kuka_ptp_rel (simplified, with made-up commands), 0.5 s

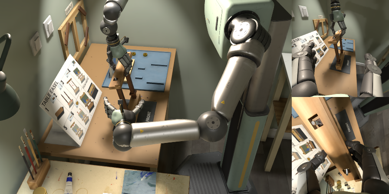R joints 108 18 -121 90 -66 26 18, 530 -99 319, -16 3 -99, -79 60 15, 56, tips 0 -44 145, 23 21 147, 0 30 147, -23 39 147. L joints 45 49 -45 71 -78 52 98, 535 189 356, -7 -99 -15, -100 7 -1, 126, tips 0 76 145, 23 -74 147, 0 -74 147, -23 -74 147. Torso joints 929. Base. Camera 540 1180 1249, -7 -75 -66, -99 12 -3

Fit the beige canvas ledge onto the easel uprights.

R: PTP_REL {A1 -4.80, A2 -0.27, A3 -0.95, A4 -0.26, A5 2.68, A6 -4.40, A7 0.59}
R: GRIP(40.9)
